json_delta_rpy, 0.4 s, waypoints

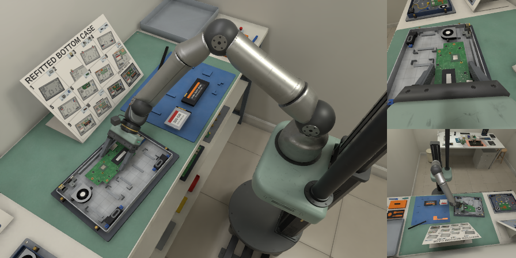R 600 356 32, 10 82 -57, 99 -12 0, 83. Base. Camera 133 640 891, 27 -51 -82, -88 -47 1

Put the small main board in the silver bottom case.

{"arm": {"position": {"x": -0.1, "y": -0.3, "z": -5.1}, "rotation": {"roll": 0.0, "pitch": 0.0, "yaw": -0.2}, "grip": 0.67}}
